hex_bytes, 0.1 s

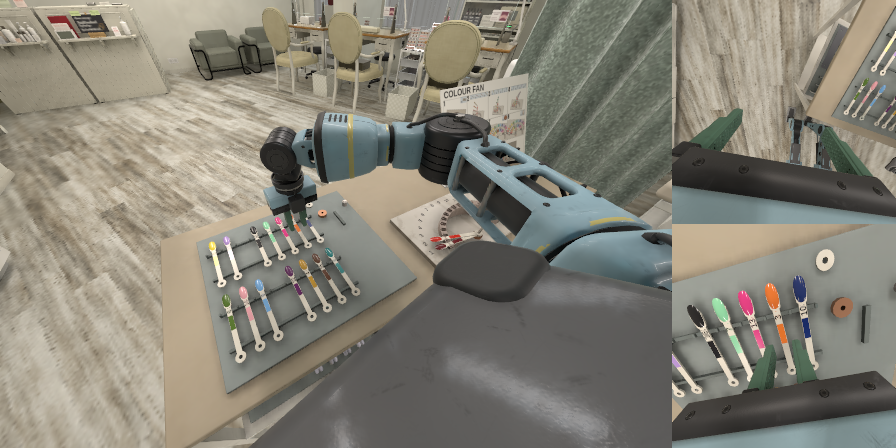R -102 432 405, 2 100 -1, 87 -2 49, 24. L -403 183 -26, 0 100 0, 79 0 61, 110. Base. Head -37 47. Camera 483, 0 73 68, 100 0 0

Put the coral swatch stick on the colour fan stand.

8037FC804800800800C89800800800800800800000800800800800800
